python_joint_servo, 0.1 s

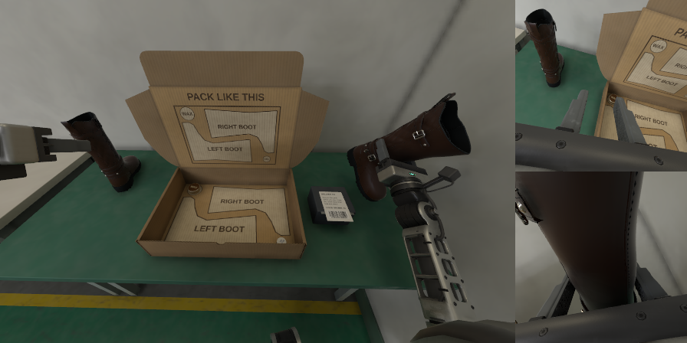R joints -12 16 30 110 -51 1 -92, 455 -495 238, 90 -34 28, -26 -93 -27, 71. L joints 36 65 -11 136 57 -82 -141, 454 267 348, 81 -14 -56, -17 -98 0, 37. Torso joints 405. Base. Head -12 42. Camera 122 -18 525, 73 -15 -67, -21 -98 0
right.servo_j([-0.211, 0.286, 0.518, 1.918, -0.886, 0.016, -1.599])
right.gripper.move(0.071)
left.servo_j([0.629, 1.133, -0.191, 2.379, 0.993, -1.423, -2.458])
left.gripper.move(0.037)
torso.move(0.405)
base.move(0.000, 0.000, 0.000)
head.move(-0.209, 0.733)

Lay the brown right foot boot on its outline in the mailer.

right.servo_j([-0.290, 0.336, 0.429, 2.025, -0.850, -0.293, -1.603])
right.gripper.move(0.061)
left.servo_j([0.626, 1.134, -0.189, 2.380, 0.993, -1.421, -2.457])
